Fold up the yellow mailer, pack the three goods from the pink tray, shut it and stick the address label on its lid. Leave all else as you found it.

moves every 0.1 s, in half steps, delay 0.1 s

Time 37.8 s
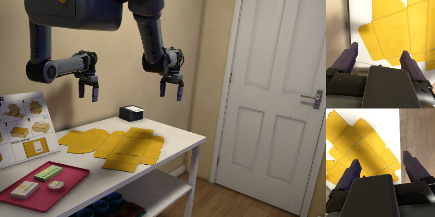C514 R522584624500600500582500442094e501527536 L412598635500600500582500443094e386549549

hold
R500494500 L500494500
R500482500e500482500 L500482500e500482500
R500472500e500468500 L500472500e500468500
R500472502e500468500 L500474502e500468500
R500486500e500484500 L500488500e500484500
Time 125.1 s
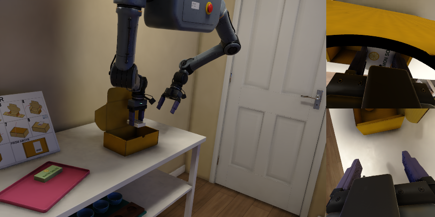C514 R517611656465583457423500563090e599511667 L481621619499600499564501577054e472543530

L509498515
hold
hold
hold
hold
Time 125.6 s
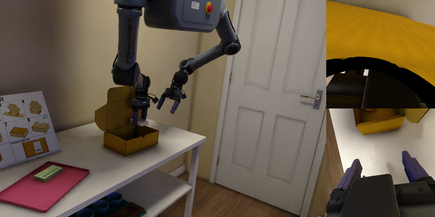C514 R517611656465583457423500563090e599510667 L483621623499600500563501578054e473543537

R500498500e505506503 L500498500e498514498
Re509510506 Le499526496
Re512512510 Le503534493
Re512512510 Le507534493
R500500500e510514508 Le507534495
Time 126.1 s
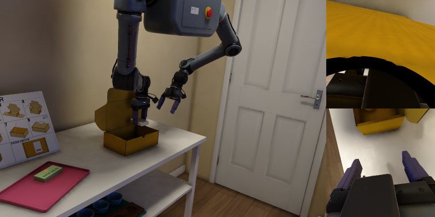C514 R517611656465583457423500563090e601512669 L484621623499600500563501578054e473547536

Re508512509 L500500500e506532497
Re507510507 Le504526497
R500502500e505508505 L500502500e504518499
hold
L500500500
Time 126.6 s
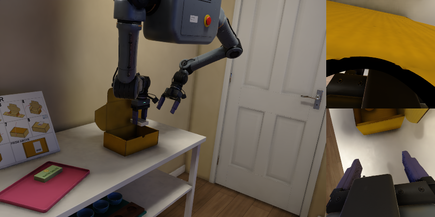C514 R517611656465583457423500563090e603515671 L483622623499600500563501578054e474555534

R500500500
hold
hold
L498528500500502500500
L498556500500504500500
L500568500
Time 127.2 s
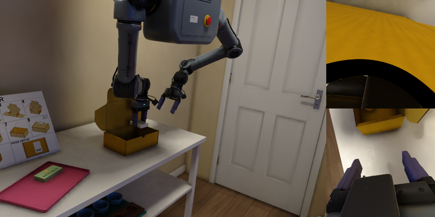C514 R517611656464583457423500563090e603515671 L483626623499600500564501577054e474555535

L500570502
L500568502
L500562500
L500548498
L500530500500500500513
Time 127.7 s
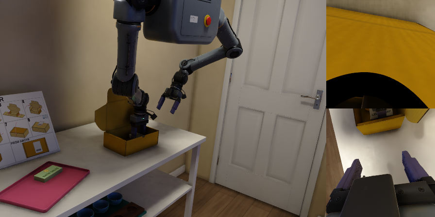C514 R517611656465583457423500563090e603515671 L483645623499600500564501577054e472554541

L500514500
hold
hold
hold
hold
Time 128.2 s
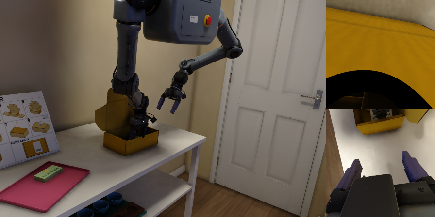C514 R517611656464583457423500563090e603515671 L483647623499600500564501577067e472554543

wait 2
L500454502
L500408500
L497394494
L491402485
L477432455500504500500
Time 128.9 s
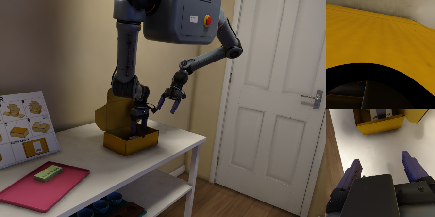C514 R517611656464583457423500563090e603515671 L483631623499600500564501577067e473555536

L461464422498506500500
L452484405498506500500
L452492405500508500500
L452494405500508500500
L451494403498508500500
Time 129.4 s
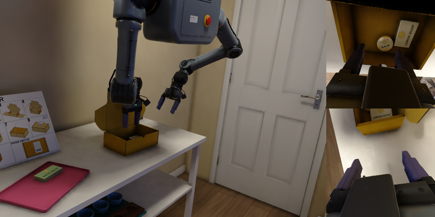C514 R517611656464583457423500563090e603515671 L473621603499600500568500573067e474555514

L450494406498508500500
L450496408500508500500
L448498408500512500500
L444500411498516500500
L439504416498524502500
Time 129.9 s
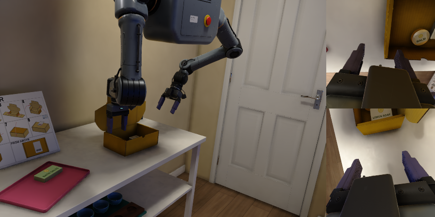C514 R517611656464583456423500563090e603515671 L457619574500600500576500565067e487548490

L436508422500530502503e541488490
L435510425500534500500e536496507
L438512428498536500500e525500516
L438514430498536500500e509506517
L436514431500536500504e495510515
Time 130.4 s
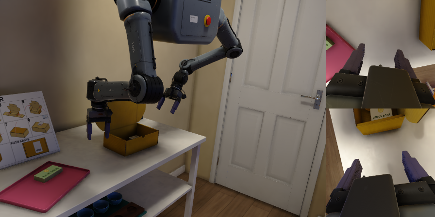C514 R517611656464583457423500563090e603515671 L440622553499600500592501539070e496547491

L434512433500536500500
L436512433498536500500
L436512433498536500500
L436512431500536500500
L436512431500536500500
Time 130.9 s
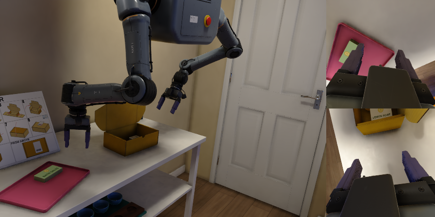C514 R517611656464583457423500563090e603515671 L424625536499600500600501508071e488549491

L436512431500536500503
L436512433500536500500
L441510436500534500500
L466506460500520502500
L490502488
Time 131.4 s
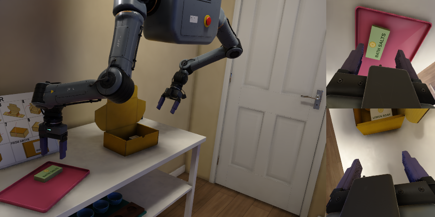C514 R517611656464583457423500563090e603515671 L406628517500600501596500473072e470543478

L504502501500500500500
hold
hold
L500500502
L500500502
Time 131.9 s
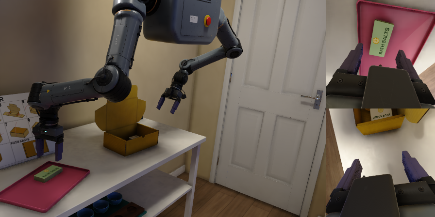C514 R517611656464583457423500563090e603515671 L405629515499600501596501470074e469542477

hold
hold
L500532502500504500500
L499562504500510500500
L498566502
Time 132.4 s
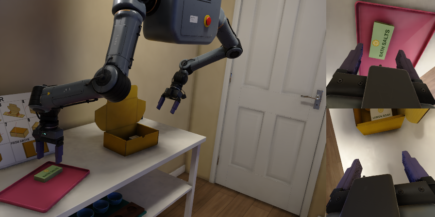C514 R517611656464583457423500563090e603515671 L405634516500600501595501468074e469542477

L498558500500504500500
L500546498
L500534500
L500518500
L500506500
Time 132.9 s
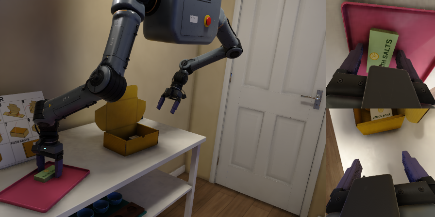C514 R517611656465583457423500563090e603515671 L405647516500600501594500465074e465543479

hold
L500500500500500500460
L500498500500500500460
L500498500500500500460
L500500500
L500500500500500500460
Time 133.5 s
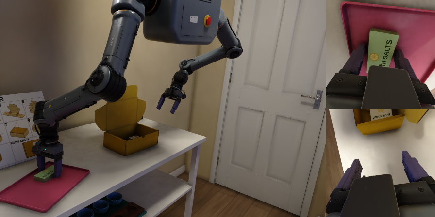C514 R517611656464583457423500563090e603515671 L405647516500600501594501465060e465543479

L500500500500500500490
L500496500500500500490
L500466502500498500490e516500497
L503436506500496500500e526500495
L521432523500488500500
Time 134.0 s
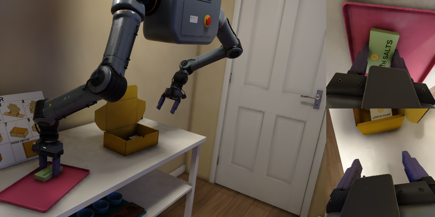C514 R517611656464583457423500563090e603515671 L405642516499600501594501466049e468543478

L539442544500476500500
L554462559500468500500
L559476566500464498500
L562480568500462498500
L560482568500462500500e565512545
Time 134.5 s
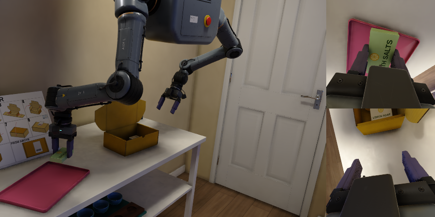C514 R517611656465583457423500563090e603515671 L418630530499600501600501493049e483548487

L561482566500464500500e564506537
L561482566500464500500
L557480567500462500500
L559480566500464500500
L560482568500464500500
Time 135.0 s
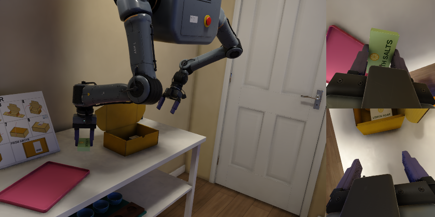C514 R517611656465583457423500563090e603515671 L433625547499600500597501525049e495548493

L561482566500464500500
L560482568502464500500
L558482572502464500500
L556486583500466500500
L554494590500470500500
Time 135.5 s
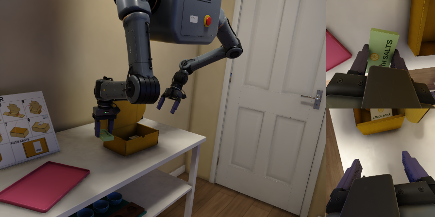C514 R517611656465583457423500563090e603515671 L450620566499600500582501557049e491547489

L544502595500476500500
L539506600502482500500
L534508605502484498500
L530510594500486498500
L519506557
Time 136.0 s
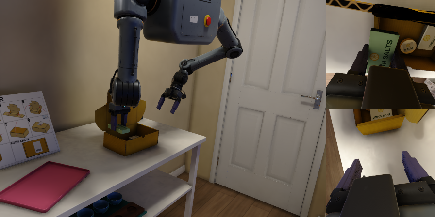C514 R517611656465583457423500563090e603515671 L462621596499600499566501575049e476555510

L505502517
L500500498502500500500
hold
L500502502
L502526500500498500500
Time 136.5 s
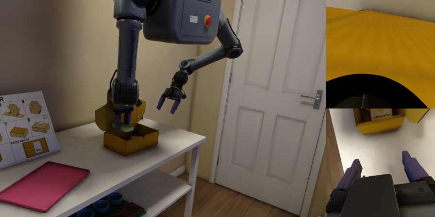C514 R517611656465583457423500563090e603515671 L464621600499600500564501577049e475555512

L504552497
L502568498500498500500
L500572500
L500568500
L500562500
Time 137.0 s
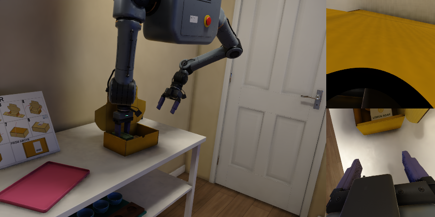C514 R517611656464583457423500563090e603515671 L464638600499600499563501578049e472556515

L500548500
L500530500500500500513
L500514498
hold
hold
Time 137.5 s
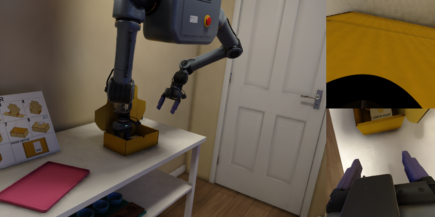C514 R517611656465583457423500563090e603515671 L464647600499600499563501578061e471556518

hold
hold
R500496500 L500496500e492494500
R500482500e500484500 L500484500e492482500
R498466500e500468500 L500468500e498468498
R500456500e500458502 L502454500e501460496
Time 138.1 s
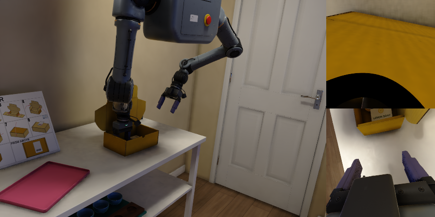C514 R517609656464583457423500563090e603514671 L464645600499600499563501578062e470554518

R500450500e503454504 L500450500e503458495
R500454500e500456502 L500456500e502460498
R500460500e500460500 L500460502e500460500
R500462500e500462500 L500460500e500460500
R500468500e498466498 L500468500e498460502
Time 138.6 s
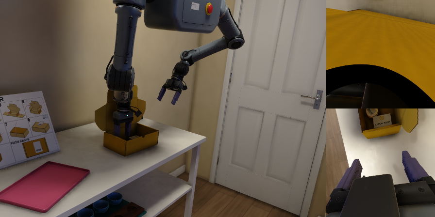C514 R517597656465583457423500563090e604501671 L465633600499600499563501578062e470543517

R500484500e495478497 L500484500e497470505
Re498494498 Le499488504
R500500500
hold
hold
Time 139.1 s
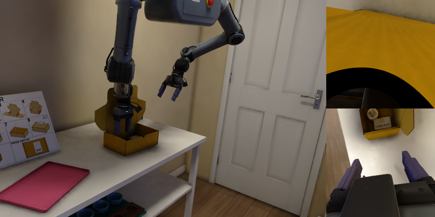C514 R517592656464583457423500563090e603497671 L464629600499600499563501578062e470537518

R474468482500500500460 L500486498
R447438467500500500460 L501474494502500500495
R432432462500500500460 L499476484
R425438461500500500460 L499486476500500500491
R423446460500498500460 L498496470
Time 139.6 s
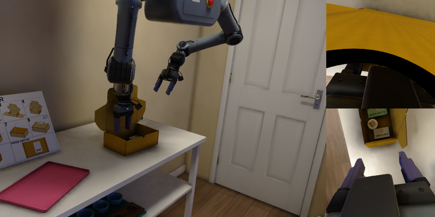C514 R507582651464583457423500564070e600498672 L465624598499600500563500578062e471537514

R421450460500498500460 L498500468500500500494
R417454459498500500460 L500500467
R417462457498500500460e416540508 L500500467500500500495
R414478453500500500460e410528517 L500500467
R415492449e407530505 L500500467500500500496
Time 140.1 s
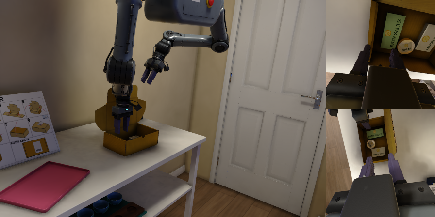C514 R485569639465583456422500563026e582510674 L465624590499600500563500577044e472536506

R416500445e406528497 L500500467
R423504445e412520496 L500504467500500498496
R452504470e447510498 L501526482
L501546496500500500500
R502500502 L503534504
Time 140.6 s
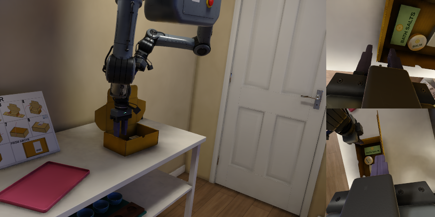C514 R464568626465583456422500563000e560516674 L464626581500600500563500578036e472534500

hold
hold
L500500500
L500502500500500500497
R496506503 L500506502
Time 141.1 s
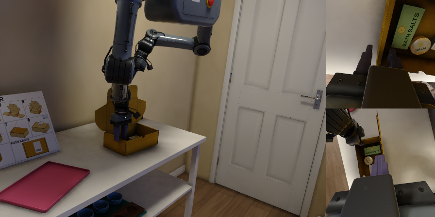C514 R464568626465583457422500563000e560516674 L465631582500600500563500578036e471535501

R495510505 L500510502
R495512505 L498512502
R497512505500498500500 L500512502500500500465
L500508502
R498502502
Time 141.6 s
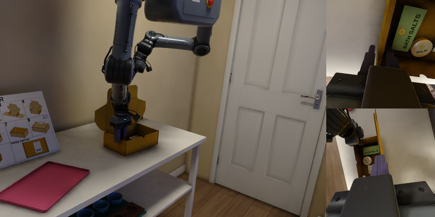C514 R463571627465583456422500563000e559516674 L464634582500600500563500578019e471535503

hold
hold
R500504500
R502508498
R514508489
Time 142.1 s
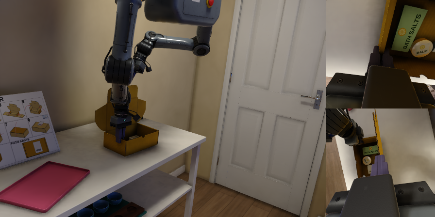C514 R463572627465583456422500562000e559516673 L464634582500600500563500578009e471535503

R527508479
R534510473
R535514471
R537520471
R539528468 L500500500500500500500
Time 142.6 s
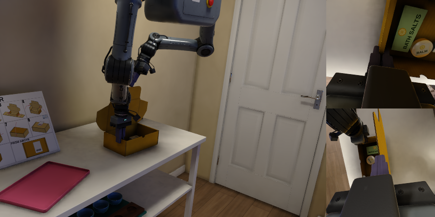C514 R470572622464582456422500563000e567517672 L464634582500600500563500578009e471535503

R541540468
R539554468
R534562473
R527560479
R516558489
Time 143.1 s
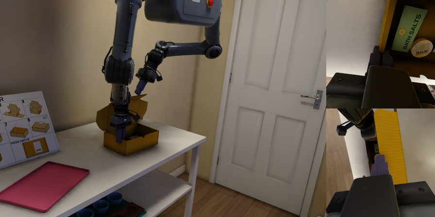C514 R480583613465583456422500562000e576518666 L464634582500600500563500578009e471535503

R509558494
R498552502
R491534508 L500500500500500500525
R500492502
R511450496
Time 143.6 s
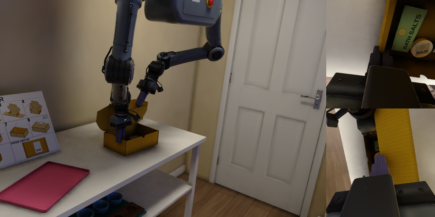C514 R481595613465582456422500562000e576521663 L464634582500600500563500578009e471535503

R513422506
R511414524502500498510
R519442557503500495500
R530480586505500495520 L500494500
R537502597507500495500 L498462498502506500500
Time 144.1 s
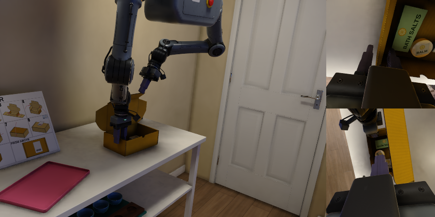C514 R484578619466584457422500563000e579514671 L464634582500600500563500578034e471535503

R535514599509500494526 L493430495504514499500
R526530597511500494500 L482442491506524501500
R515548593515500495500 L478468490510534500497
R499566580520500498500 L471480485514546499500
R490574563520502500500 L466482482518554501500e464482462
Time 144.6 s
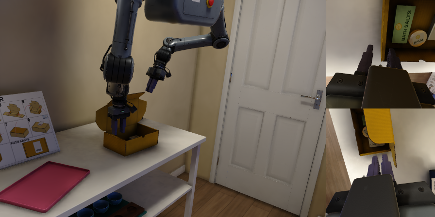C514 R492584646470589466422498563016e584504678 L461622581500600506576496565034e471533495

R490550534514502499500 L464482480518558501500
L464482482518558501497
L467480486518558499500
L466478484518558499500
L467474486520556500500
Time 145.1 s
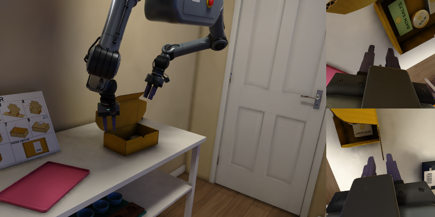C514 R491594655471592476423492563026e582507676 L452616576507597521598490514028e459527486

L468468492521556502500
R500500500 L466454502523556504500
L464438515525554505500
L465422529528548507500
L467418541526542509500
